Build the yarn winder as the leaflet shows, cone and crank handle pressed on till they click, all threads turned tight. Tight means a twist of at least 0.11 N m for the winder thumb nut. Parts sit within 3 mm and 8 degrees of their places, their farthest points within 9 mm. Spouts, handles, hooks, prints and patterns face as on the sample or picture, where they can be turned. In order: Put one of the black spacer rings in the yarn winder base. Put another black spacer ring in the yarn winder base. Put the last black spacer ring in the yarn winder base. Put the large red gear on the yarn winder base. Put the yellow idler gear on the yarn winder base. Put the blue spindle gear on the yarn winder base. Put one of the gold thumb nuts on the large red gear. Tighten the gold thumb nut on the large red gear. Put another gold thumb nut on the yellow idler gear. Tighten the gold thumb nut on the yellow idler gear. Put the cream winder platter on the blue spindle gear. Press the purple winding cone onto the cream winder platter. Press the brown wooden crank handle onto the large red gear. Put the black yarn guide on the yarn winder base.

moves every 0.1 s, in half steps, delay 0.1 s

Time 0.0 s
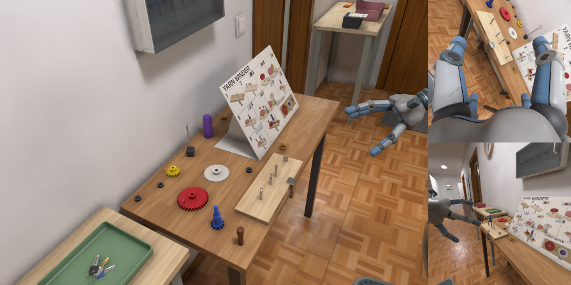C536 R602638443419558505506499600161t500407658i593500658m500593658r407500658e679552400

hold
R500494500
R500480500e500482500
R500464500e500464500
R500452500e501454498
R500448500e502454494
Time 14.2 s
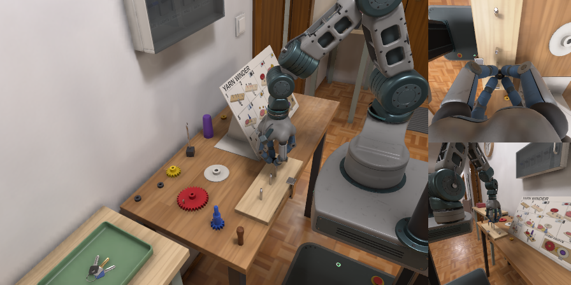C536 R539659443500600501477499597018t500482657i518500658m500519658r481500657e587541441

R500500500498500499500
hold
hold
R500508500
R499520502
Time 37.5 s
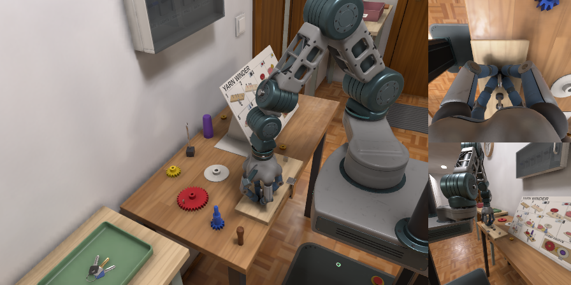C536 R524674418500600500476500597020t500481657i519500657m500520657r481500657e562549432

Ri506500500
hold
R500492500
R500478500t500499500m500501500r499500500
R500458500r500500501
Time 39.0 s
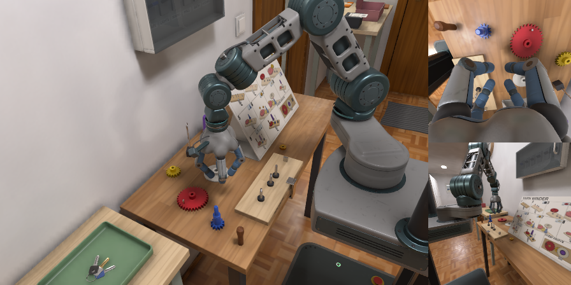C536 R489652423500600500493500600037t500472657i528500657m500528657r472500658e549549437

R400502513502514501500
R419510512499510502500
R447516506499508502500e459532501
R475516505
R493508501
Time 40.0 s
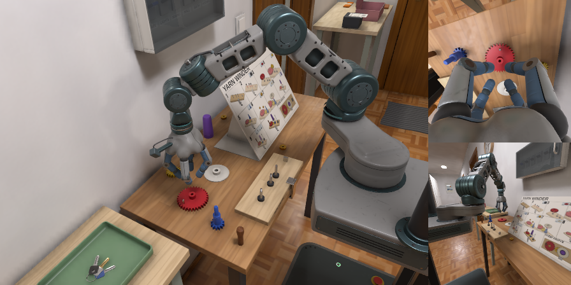C536 R472655426500600500502500600037t500472657i528500657m500528657r472500658e535557437

R500542500
R500554500
R500554500
R500554500
R500552500
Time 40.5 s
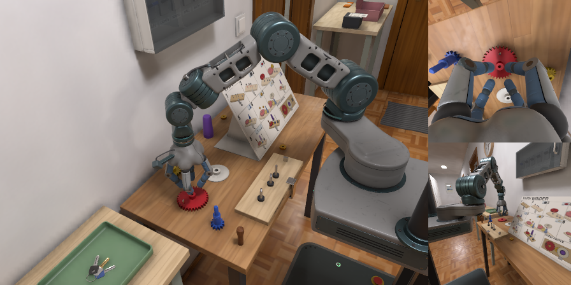C536 R471666426500600500502500600037t500472657i528500657m500528657r472500658e532561436

R498538499
R500522500t500504500i496500500m500496500r505500500
R500518500
R500520500t500504500i496500500m500496500r505500500
R500514500t500504500i496500500m500496500r505500500
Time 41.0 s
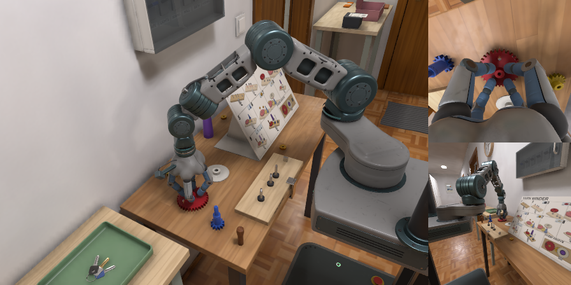C536 R471675426500600500502500600030t500476657i525500657m500525657r476500658e528566436

Rt500504500i496500500m500496500r505500500
Rt500504500i496500500m500496500r505500500
Rt500504500i496500500m500495500r506500500
Rt500504500i496500500r506500500
Rt500499500i501500500m500495500r500500499
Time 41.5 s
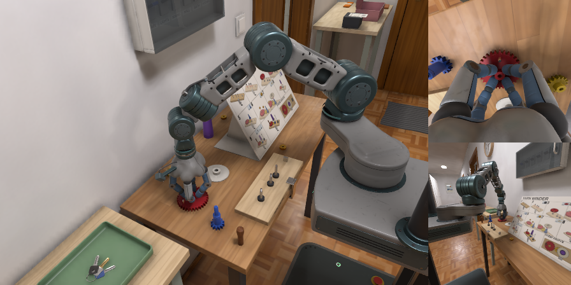C536 R471676426500600500502500600020t500480658i521500658m500518658r482500658e528566435

Rt500503499i495500498m500495498r506500497
Rt500509495i486500493m500487493r515500492
Rt500515492i478500488m500481488r523500487
Rt500515492i478500488m500479488r523500487
Ri478500488m500480488
hold
R500496500
R500484500
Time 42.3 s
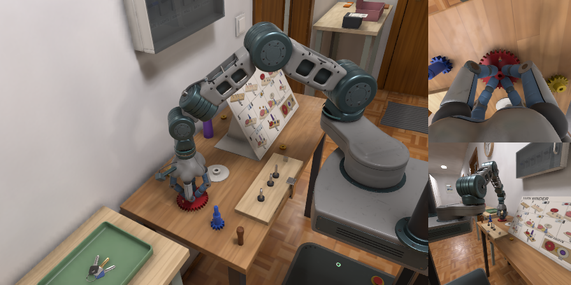C536 R471676426500600500502500600016t500482657i519500657m500517657r484500657e528566435

R505470498
R530456495500496500500
R557450491501492498500e556460500
R583450489501490498500e574454501
R597456488499488497500
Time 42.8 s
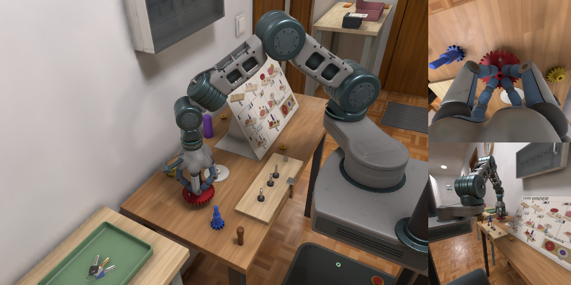C536 R482665424500600500497500600016t500482657i519500657m500517657r484500657e539558436

R604460487499486497500
R607466486499484497500
R605472485499486497500
R602478486498486499500
R598486486500486500500i477499487m501481489r521499488
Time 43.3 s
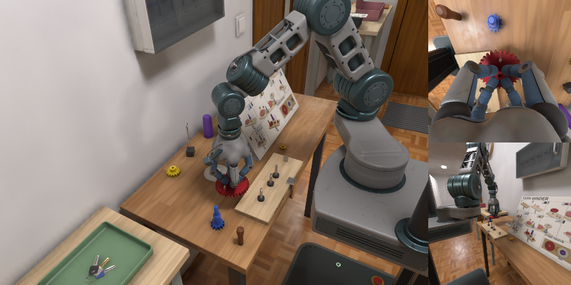C536 R506658421501600500486500599016t500482657i519500657m500517657r484500657e557547436

R592494488500488500500
R571500490500490500500
R548502494500494500500
R524500497
hold
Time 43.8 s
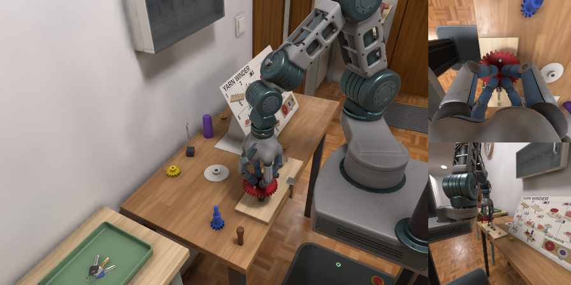C536 R524657419499600500477500597016t500482657i519500657m500517657r484500657e573541436

hold
hold
Rt500513493i477499487m501481489r521499488
R500500500i477499487m501481489r521499488
R500506500500498500500i477499487m501481489r521499488
R500514500500496500500i477499487m501481489r521499488
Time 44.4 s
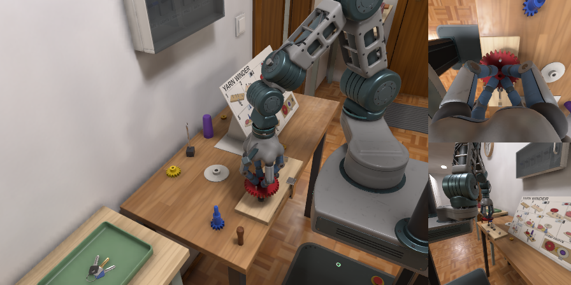C536 R525657419500600500477500597016t500482656i519500657m500517657r484500657e573541436

R500524500i477498487m501481489r521498488
R500532500i477498487m501481489r521498488
R500536500i477498487m501481489r521498488e481518488
R500538500i477498487m502481489r521498488
R500534500i477498487m502481489r521498488
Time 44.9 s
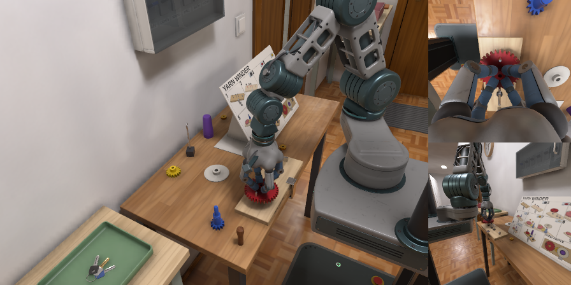C536 R524663419500600500476500597016t500482656i519500657m500517657r484500657e569543434

R500528500i477498487m502481489r521498488
R500516500i477498487m502481489r521498488
Ri477498487m502481489r521498488
R500500500i477498487m502481489r521498488
Ri477498487m502481489r521498488
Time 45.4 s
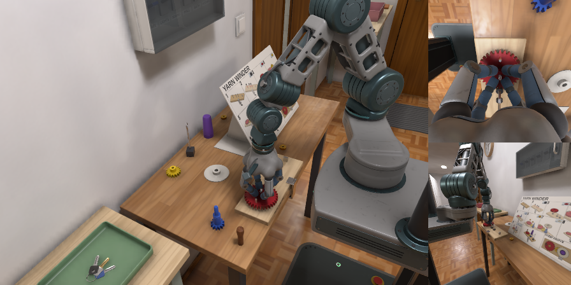C536 R524669419500600500475500597016t500482656i519500657m500517657r484500657e565546433

Ri477498487m502481489r521498489
R500502500t500507497i488499494m501490495r511499495
Rt500499500i499500500m500501500r500500499
R500504500t500498500i502500500m500502500r498500500
Rt500496500i504500500m500504500r496500500
Rt500494500i507500500m500507500r491500500
Rt500493500i508500500m500508500r489500500
Rt500496501i508500501m500509501r489500501
R500500500t500497501i506500501m500507501r491500501
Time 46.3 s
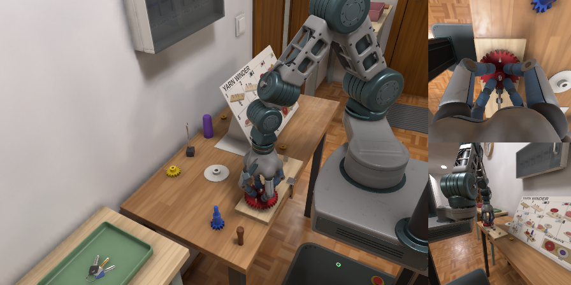C536 R524669419500600500475500597031t500474657i525500657m500524656r476500656e565546433

R500488500t500497501m500504501r495500501
R500472500t500501499i496500499m500496499r505500499
R494454503t500506497i489500496m500489496r512500496
R483446511t500505498i490500497m500490497r511500497
R455456526t500498501i502500501m500503501r497500501
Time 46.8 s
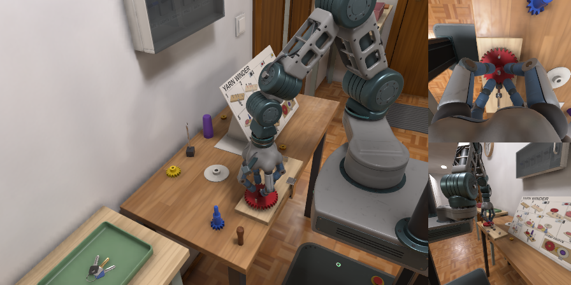C536 R523661419500600500475500597025t500477655i521500655m500521655r479500655e570543435

R427470540
R410486550r493500503
R404496553
R403502555
R403506555e433536519
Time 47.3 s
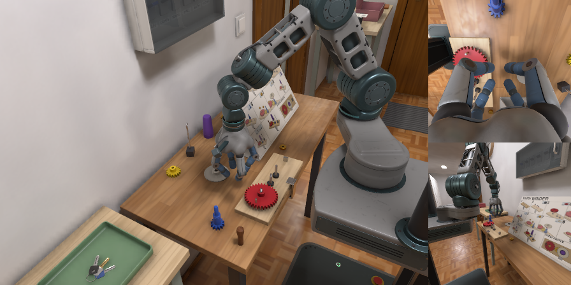C536 R501657432500600500475501597036t500473657i527500657m500527657r472500658e556547440

R404506553e433542519
R404506553
R402506552
R402508552502502501500
R404510553
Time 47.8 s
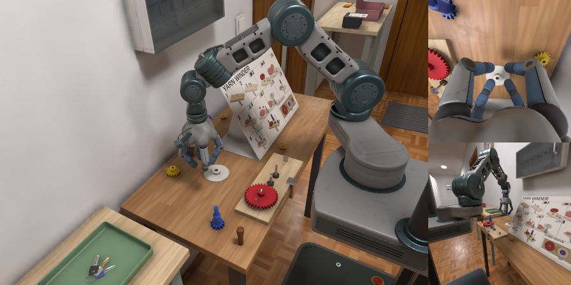C536 R476659446501600500476501597036t500473657i527500657m500527657r472500658e538558446

R406512554
R409516552
R418522545
R440524532
R466524518
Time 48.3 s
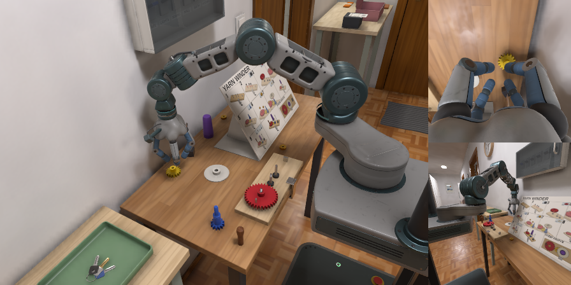C536 R454664458501600500476501597036t500473657i527500657m500527657r472500658e520570450

R486514509
hold
hold
hold
R501514498e502512501
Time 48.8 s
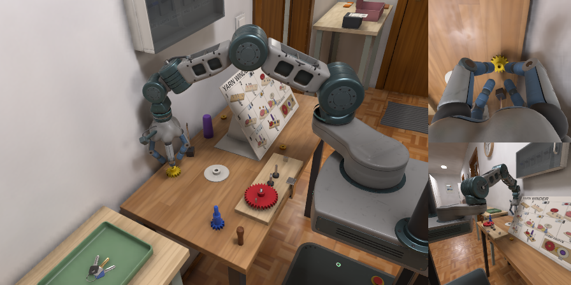C536 R453665459500600500476500597036t500473657i527500657m500527657r472500658e518572450

R501526498
R503532499
R501530498
R501524498
R500516500t500504500i496500500m500496500r506500499
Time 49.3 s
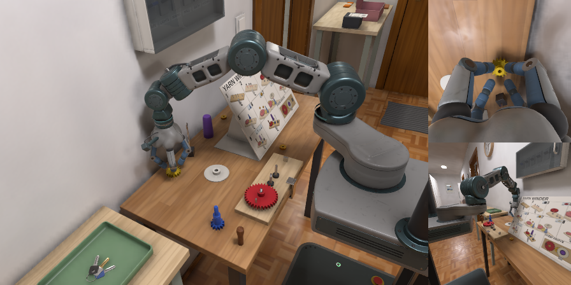C536 R453672459500600500476500597036t500473657i527500657m500527657r472500658e517575450

R500516500
R500520500t500504500i496500500m500496500r505500500
R500514500t500504500i496500500m500496500r504500500
Rt500504500i496500500m500496500r504500500
Rt500504500i496500500m500496500r505500500
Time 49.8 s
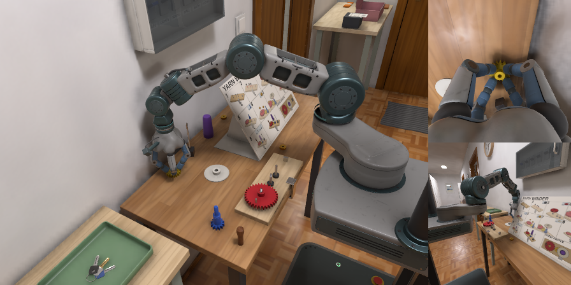C536 R453676459500600500476500597026t500478657i522500657m500522657r479500657e516577450

Rt500504500i495500500m500496500r504500500
Rt500504500i495500500m500496500r504500500
R500492500t500501500i499500500m500500501r501500500
R500480500t500505497i491500495m500492496r509500495
R511464497t500511494i483500490m500483491r518500490
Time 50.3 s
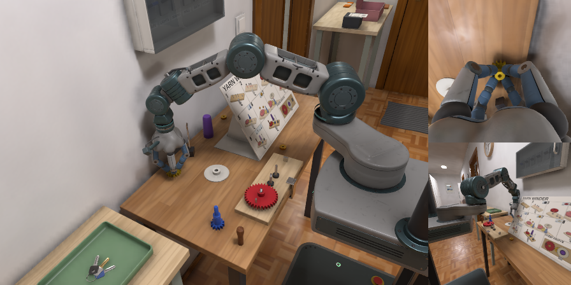C536 R453675459500600500476500597020t500481658i520500658m500520658r481500658e516577450

R532452490500502500500t500514492i477500487m500477487r523500487
R557450482500504500500m500479488
R580456477500506500500i479500488
R596466472r521500488e585446493
R603474468498504499500
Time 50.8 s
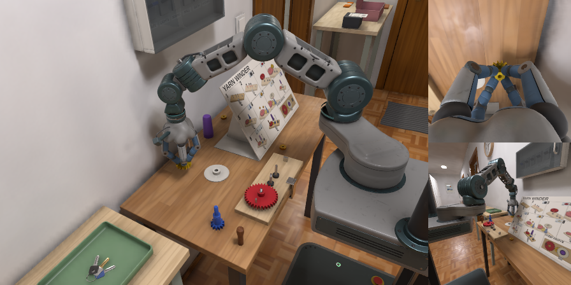C536 R468663454499600501479499598016t500483656i518500657m500517657r483500657e532563449

R604480469498504499500
R603482468498504499500
R603482468499504497500
R603482468499506497500
R602484470
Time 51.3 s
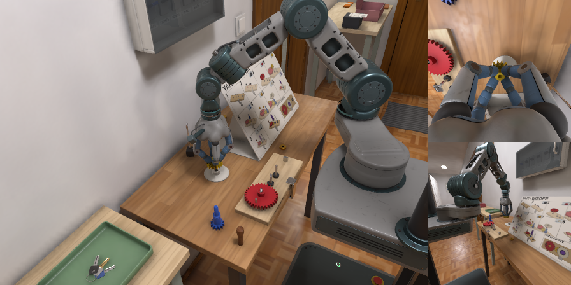C536 R493658447499600500483500598016t500483656i518500657m500517657r483500657e549552446

R603484468499504497500
R603484468499504497500
R603486468500506500500
R601490472e586476487
R596496472499504497500e576484488
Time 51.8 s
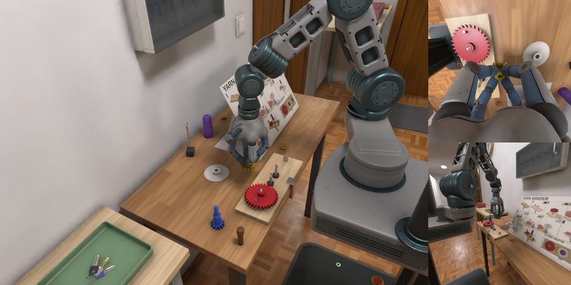C536 R519655438499600500487499599016t500483656i518500657m500517657r483500657e571542443

R578504476499504497500
R550514483
R524514492
R510508498
hold
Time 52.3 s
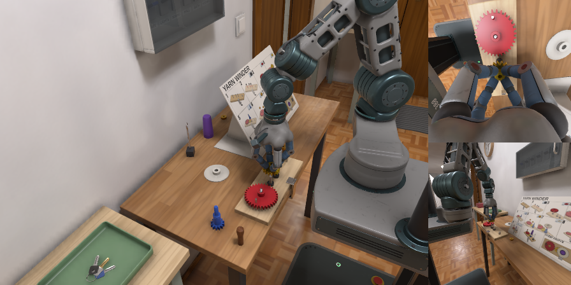C536 R534657434500600500489500599016t500483656i518500657m500517657r483500657e584539441

hold
R498500499
hold
R498506499500490500500
R498512499500480500500
R498524499500482500500
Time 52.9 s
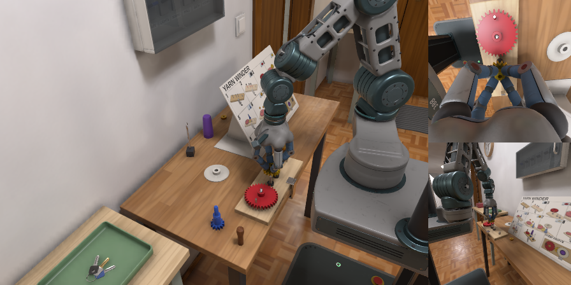C536 R534657434500600500484500599016t500483656i518500657m500517657r483500657e583539441

R500534500
R500538500
R500538500
R500534500t500511495m500479488
R500528500
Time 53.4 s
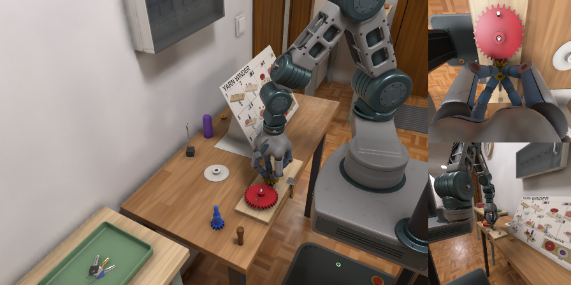C536 R534666434500600500479500598016t500483656i518500657m500517657r483500657e576542440

R500516500
hold
hold
R500502500t500509495i484500491m500484491r516500491
Rt500503499i495500498m500495498r506500498
R500502500t500499500i501500500m500501500r499500500
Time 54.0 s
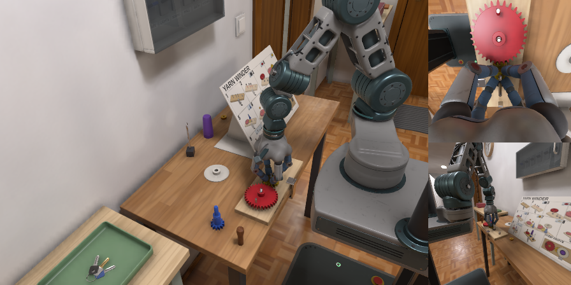C536 R534669434500600500479500598016t500483656i518500657m500518657r483500657e573544439

Rt500497500i503500500m500503500r497500500
Rt500495500i505500500m500505500r495500500
Rt500492500i507500500m500508500r491500500
R500502500i508500500m500506500r490500500
Rt500495501i508500501m500505501r491500501
R500500500i506500501m500504501r493500501
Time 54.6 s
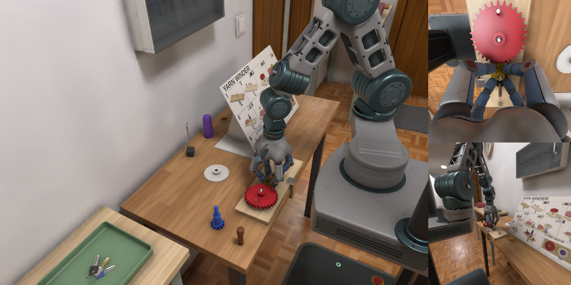C536 R534669434500600500479500598031t500475657i524500657m500525657r476500657e573544439

R500490500t500500501i502500501r499500501
R498474499i499500500m500501500r502500500
R496456495t500501500i497500500m500499500r503500500
R487444491
R467446473
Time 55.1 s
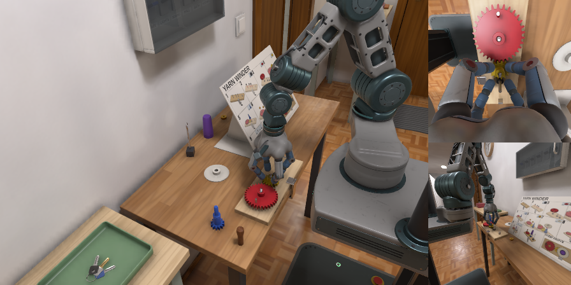C536 R533663433500600500479500598035t500473658i527500657m500527657r473500657e578541440

R444456457t500499500i501500500m500501500r499500500
R428466444i501500500m500501500r499500500
R422474438500498500500
R421480436
R419486435500498500500e438524472
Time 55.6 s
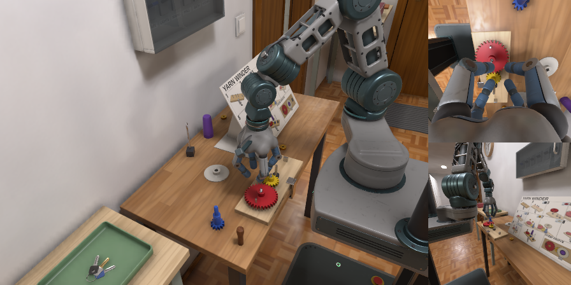C536 R517653421500600500478500598037t500473658i527500657m500528657r472500658e568542437

R419488435
R421492436
R422498438
R428504444499498502500
R449510460
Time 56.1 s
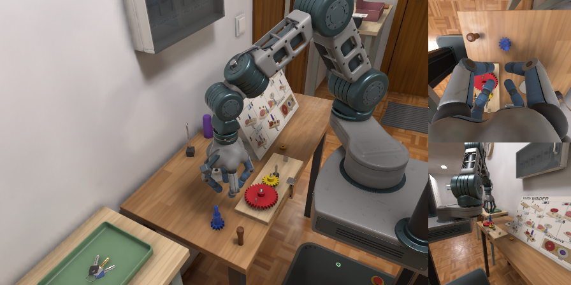C536 R498651406500600500478500597037t500473658i527500657m500528657r472500658e554547430

R469516477
R487512491
R496506498
hold
hold
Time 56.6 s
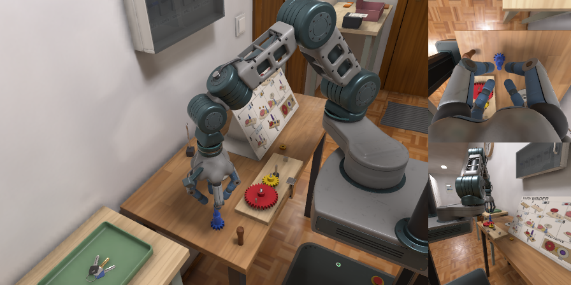C536 R491653400500600500477500597037t500473658i527500657m500528657r472500658e546551426

hold
R500520500
R500540500
R500554500
R500556500
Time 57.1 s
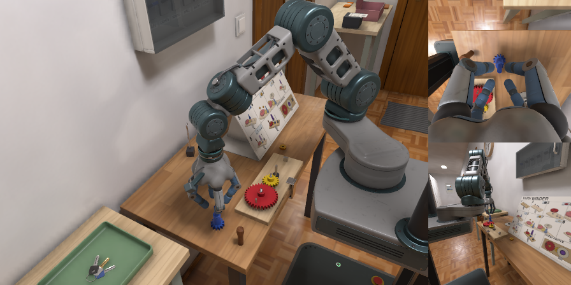C536 R491659400500600500477500597037t500473658i527500657m500528657r472500658e545552426

R503558499
R501556498t500506500i495500500m500495500r505500500e485530490
R500544500
R501530503t500506500i495500500m500495500r505500500
R500514500t500506500i495500500m500495500r505500500
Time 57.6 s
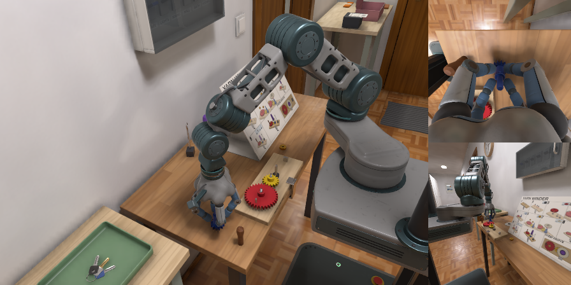C536 R491673400500600500477500597027t500478658i523500657m500523657r476500658e540560423

Rt500506500i495500500m500495500r505500500
Rt500506500i495500500m500495500r505500500
Rt500506500i495500500m500495500r505500500
Rt500501499i499500500m500500499r505500500
R500494500t500505498i495500498m500494498r504500498
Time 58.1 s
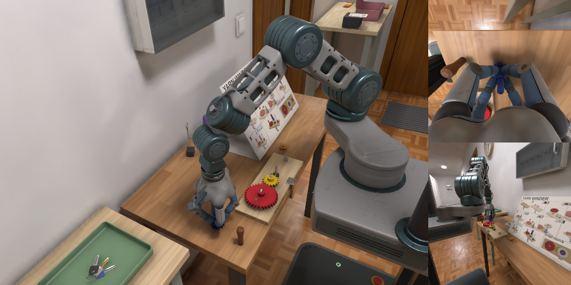C536 R491673400500600500477500597018t500484659i519500658m500520659r482500658e540560423

R500480500t500510494i486500492m500485492r512500493
R511464510500498500500t500515492i478500488m500477488r520500488
R528452528500496500500t500516491i477500487m500476486r522500487
R546448549500494500500r521500488
R561450564501492498500
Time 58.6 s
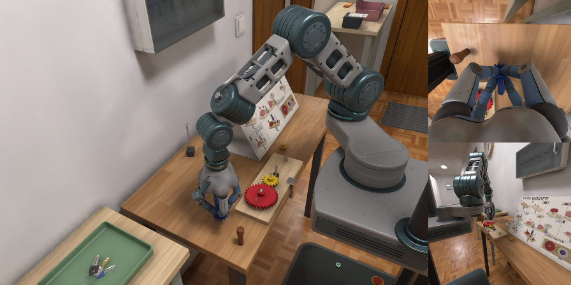C536 R494666403499600500475500597015t500485657i517500657m500519657r484500657e544555425

R571458571501490498500m500477487
R574466573501490498500
R579470573501490498500
R579474573501492498500
R582480572499492497500
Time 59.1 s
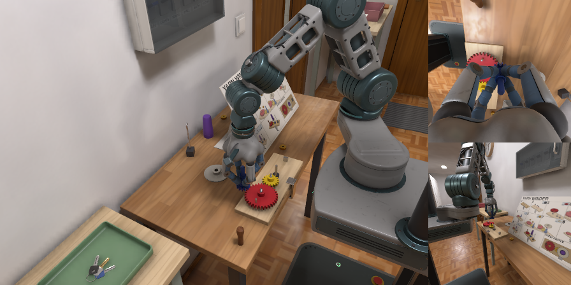C536 R515655424499600500466499594015t500485657i517500657m500519657r484500657e568542438

R584486572499490497500e584480526
R584494567501490498500e581486518
R581500561500490500500
R566504551500492500500
R546506538
